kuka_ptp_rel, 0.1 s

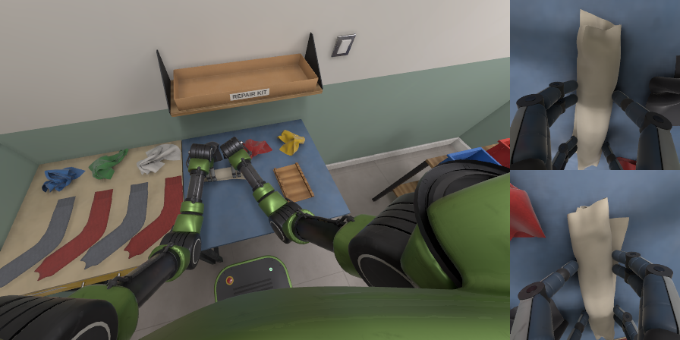R joints -21 20 79 -15 -68 -153, 604 -37 803, -11 1 -99, -99 6 11, 48, tips 0 -33 145, 12 32 147, -12 32 147. L joints -16 19 81 -8 -67 -166, 610 83 802, -11 1 -99, 99 -5 -11, 49, tips 0 33 146, 12 -33 146, -12 -32 147. Torso joints 613. Base. Camera 101 -16 1604, 51 -12 -85, -23 -97 0

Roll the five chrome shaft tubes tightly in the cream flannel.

R: GRIP(47.5)
L: GRIP(41.6)
L: SET_thumb({thumb_x 0.0, thumb_y -4.8, thumb_z -0.6})
L: SET_index({index_x 0.0, index_y 3.7, index_z -0.4})
L: SET_middle({middle_x 0.0, middle_y 2.8, middle_z -0.5})
